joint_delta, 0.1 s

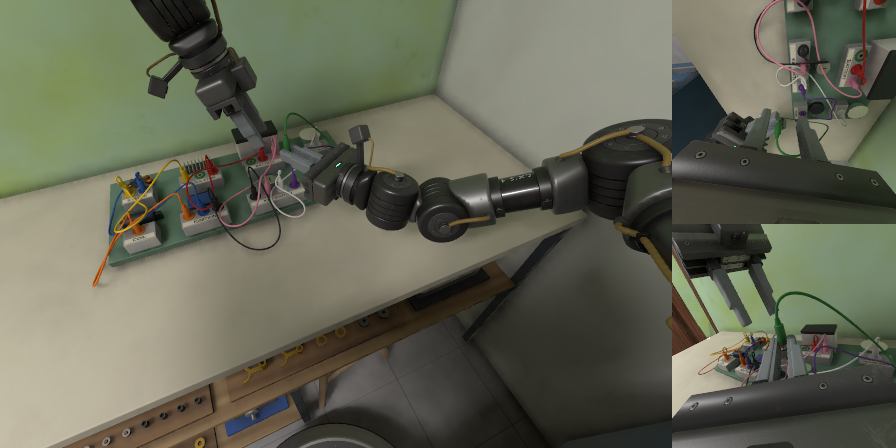R joints 84 21 -116 105 33 -27 -104, 594 85 175, 57 82 0, 82 -57 0, 11. L joints 116 25 -107 85 -66 32 72, 595 137 218, 4 -34 -94, 100 9 0, 37. Torso joints 642. Base. Camera 127 1 534, 64 0 -77, 0 -100 0

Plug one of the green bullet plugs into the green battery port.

R500500500500500500500489 L501490492485499512475500 B500500500
